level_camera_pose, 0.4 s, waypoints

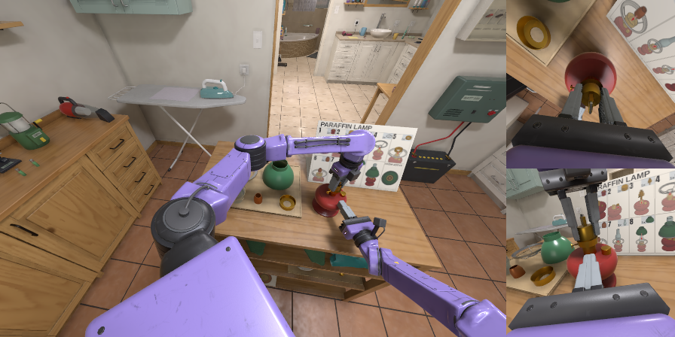R 341 581 369, -17 8 98, 99 0 17, 0. L 328 540 432, 0 100 0, 91 0 41, 33. Base. Head 57 46. Camera 688, 0 72 70, 100 0 0
R585645342483508598599500517000 L582635358500600500591500541033 B500500500 E500500

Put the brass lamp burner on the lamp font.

R585646343483509598599500517000 L582636359500600500577500436000
